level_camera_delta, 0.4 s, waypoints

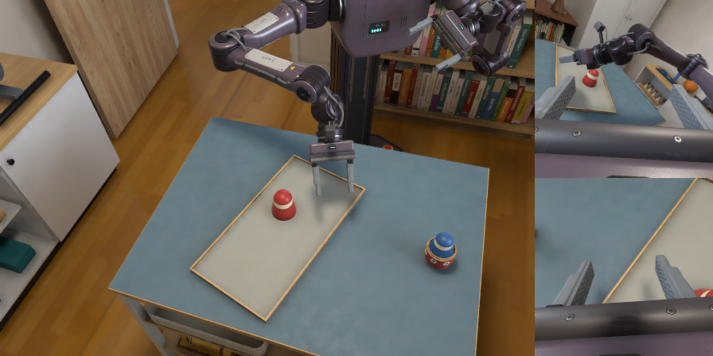R 94 934 733, 3 66 -75, -100 0 -5, 71. L 353 741 1033, -87 7 -49, -48 -41 78, 110. Base. Camera 1071, -6 76 64, 100 8 0

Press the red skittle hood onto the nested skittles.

R365517573501508500500 L500500500500500500500 B500500500
